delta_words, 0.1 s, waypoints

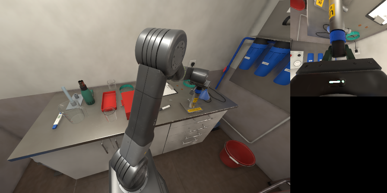R 401 392 594, 49 65 58, -77 0 64, 39. Base. Camera 610, 0 64 77, 100 0 0

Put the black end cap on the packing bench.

R up 15 near 1 tipaway 0 close 39 B500500500
